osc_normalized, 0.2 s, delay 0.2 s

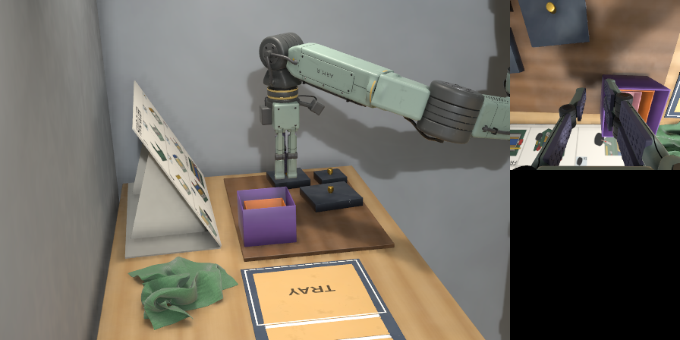R 761 17 126, 1 0 -100, -14 99 0, 25. Base. Camera 835 1383 620, -1 -94 -34, -100 2 -4

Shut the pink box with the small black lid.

[-0.150, -0.256, -0.047, -0.004, -0.005, 0.024, 0.58, 0.000, 0.000, 0.000]
